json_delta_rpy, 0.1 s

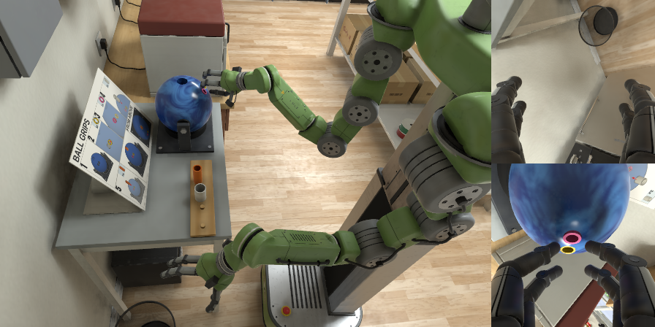R 530 -421 218, 74 -47 -48, 65 32 69, 31, tips 18 -23 146, 18 23 147, -18 23 147, -18 -23 147. L 540 259 90, 57 8 -82, -77 41 -49, 126, tips 18 74 147, 18 -74 147, -18 -74 147, -18 74 147. Camera 475 542 933, -8 -64 -77, -100 2 9

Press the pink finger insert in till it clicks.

{"right": {"position": {"x": -0.8, "y": -0.3, "z": 1.3}, "grip": 0.17}}
